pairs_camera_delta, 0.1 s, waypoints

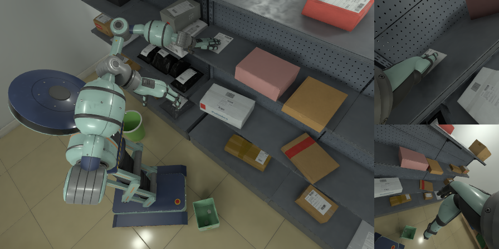R -92 -78 773, 11 51 85, 99 -8 -8, 96, tips 15 -12 123, 21 106 124, 4 106 125, -13 107 122. L 111 -412 1297, 25 41 87, -81 59 -5, 33, tips 55 -104 75, 26 -146 94, 4 -158 96, -18 -147 94. Camera 2091, -10 -51 -85

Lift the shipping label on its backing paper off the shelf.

R: position x=+1 y=-2 z=+0 | L: position x=-27 y=+26 z=-6 rotation rx=-0.6 ry=-1.4 rz=+0.4 grip=-3 thumb thumb_x=+0 thumb_y=+0 thumb_z=+0 index index_x=+0 index_y=+3 index_z=+4 middle middle_x=+0 middle_y=+5 middle_z=+6 ring ring_x=+0 ring_y=+2 ring_z=+3
